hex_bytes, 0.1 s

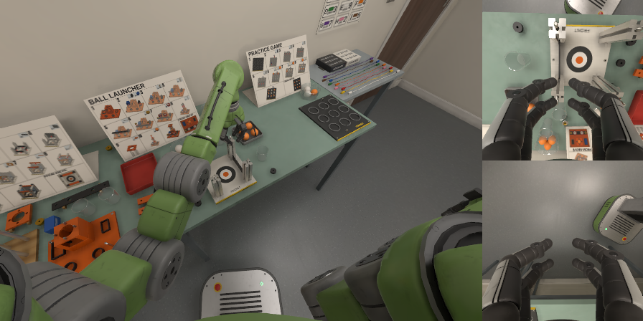R 592 545 162, -1 100 0, -85 -1 -53, 29, tips 19 -23 146, 18 23 147, -18 23 147, -18 -23 147. L -40 539 494, 0 100 -1, -87 -1 -50, 17, tips 18 16 147, 18 -16 147, -18 -17 147, -18 17 147. Base. Camera 732, -1 81 58, 100 1 0

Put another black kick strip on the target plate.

7F68107F5800800800C3E8008008008008008008008008008008008007F7810800800800800DE680080080080080080080080080080080080081990B800
